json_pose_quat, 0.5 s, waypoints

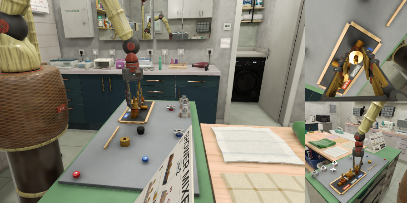R 544 97 973, 0 -1 -100, -84 -55 0, 35. Base. Camera 778 -817 1307, -14 93 -33, 99 14 -2
{"arm": {"position": [0.544, 0.097, 0.973], "rotation": [0.002, 0.879, -0.476, 0.002], "gripper": 0.035}, "base": [0.000, 0.000, 0.000]}

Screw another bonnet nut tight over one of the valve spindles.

{"arm": {"position": [0.545, 0.097, 0.970], "rotation": [0.001, 0.879, -0.476, 0.004], "gripper": 0.027}}
